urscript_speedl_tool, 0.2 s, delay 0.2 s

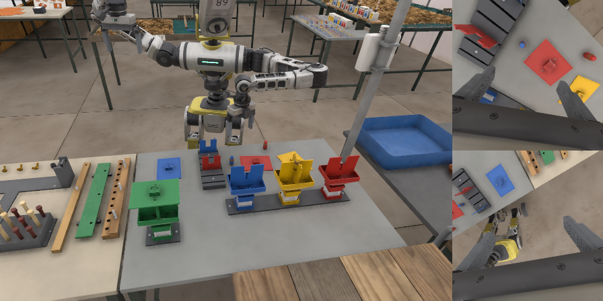R -379 334 1047, 0 100 0, -99 0 12, 110. L 78 641 976, 1 100 0, 83 0 55, 100. Base. Camera 1651, 2 61 79, 100 -3 0

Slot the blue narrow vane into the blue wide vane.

speedl(in_tool([0.000, 0.000, 0.000, 0.00, 0.00, 0.00]), a=5) # right
rq_move(0) # right
speedl(in_tool([0.181, -0.140, 0.061, 0.03, 0.01, 0.62]), a=5) # left
rq_move(22) # left
set_base([0.000, 0.000, 0.00])
